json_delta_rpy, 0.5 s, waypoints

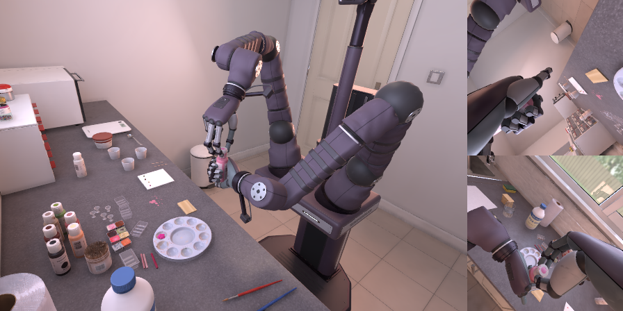R 516 -17 257, 0 0 -100, 97 26 0, 17, tips 16 26 139, 23 58 139, 5 59 139, -9 36 57, -23 35 52. L 571 -72 162, 65 -75 -9, 76 64 13, 0, tips 73 -108 89, 22 -29 64, 6 -25 56, -11 -23 53, -26 -27 67. Camera 910 514 594, -56 -68 -47, -79 61 5

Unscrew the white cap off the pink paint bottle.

{"right": {"position": {"x": 0.6, "y": -0.9, "z": -0.6}, "rotation": {"roll": 0.0, "pitch": 0.1, "yaw": -12.9}, "grip": 0.33, "thumb": {"thumb_x": -0.7, "thumb_y": -12.1, "thumb_z": 0.0}, "index": {"index_x": 0.4, "index_y": 11.2, "index_z": 0.9}, "middle": {"middle_x": 0.4, "middle_y": 9.9, "middle_z": 0.7}, "ring": {"ring_x": 0.0, "ring_y": -1.5, "ring_z": 4.0}, "little": {"little_x": 0.0, "little_y": -1.5, "little_z": 3.5}}, "left": {"position": {"x": -0.4, "y": 1.4, "z": 0.6}, "rotation": {"roll": -0.2, "pitch": 0.1, "yaw": 0.1}, "thumb": {"thumb_x": -1.7, "thumb_y": -1.0, "thumb_z": 0.0}, "index": {"index_x": 0.6, "index_y": -4.3, "index_z": -4.5}, "middle": {"middle_x": -0.2, "middle_y": -5.7, "middle_z": -0.9}, "ring": {"ring_x": -0.3, "ring_y": -3.0, "ring_z": -4.6}, "little": {"little_x": -0.1, "little_y": -1.2, "little_z": -3.8}}}
